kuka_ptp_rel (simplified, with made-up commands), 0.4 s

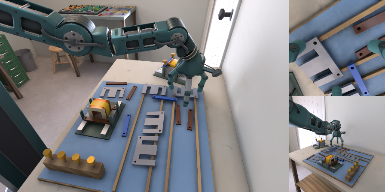R joints -20 59 37 10 -57 164, 679 228 55, 0 -1 -100, -84 -55 1, 106, tips 0 -62 153, 53 31 153, -53 31 153. Torso joints 607. Base. Camera 665 -288 455, -21 74 -64, 97 25 -3

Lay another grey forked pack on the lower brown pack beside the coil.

PTP_REL {A1 -0.22, A2 -1.01, A3 0.06, A4 -0.51, A5 1.44, A6 -0.07}
GRIP(106.6)
